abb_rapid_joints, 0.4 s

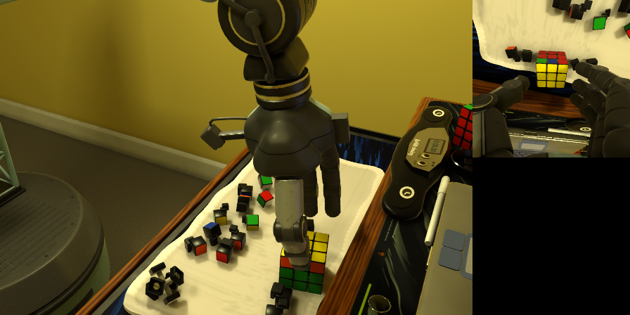R joints 22 63 27 70 -28 43 -96, 941 -94 96, 19 6 -98, -24 97 1, 72, tips 0 -49 176, 30 47 178, 0 47 178, -30 47 178. Torso joints 432. Camera 1084 -537 487, -40 74 -53, 88 48 0
MoveAbsJ [22.1,63.1,27.2,69.6,-27.8,43.0,-95.9], vmax, fine, tool0;
g_MoveTo 72.3;
Set_thumb [0.0,-49.0,175.8];
Set_index [30.3,46.7,178.0];
Set_middle [0.0,46.7,178.4];
Set_ring [-30.3,46.7,178.4];
Set_torso [432.4];

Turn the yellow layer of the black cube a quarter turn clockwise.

MoveAbsJ [19.1,68.3,26.2,60.1,-27.3,53.4,-97.2], vmax, fine, tool0;
g_MoveTo 72.5;
Set_thumb [0.0,-48.6,176.3];
Set_index [30.3,46.6,178.5];
Set_middle [0.0,46.6,178.5];
Set_ring [-30.3,46.6,178.5];
